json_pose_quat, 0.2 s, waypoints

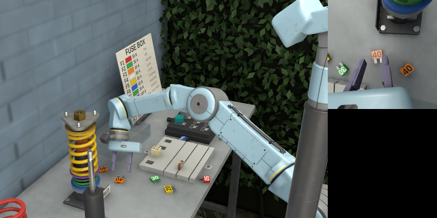R 586 345 43, -49 31 -82, 54 84 0, 38. Base. Camera -517 670 819, 82 -37 -44, -40 -91 1
{"arm": {"position": [0.586, 0.345, 0.043], "rotation": [0.291, -0.269, -0.914, -0.083], "gripper": 0.038}, "base": [0.000, 0.000, 0.000]}

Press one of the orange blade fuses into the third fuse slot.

{"arm": {"position": [0.580, 0.352, 0.031], "rotation": [0.289, -0.275, -0.913, -0.088]}}
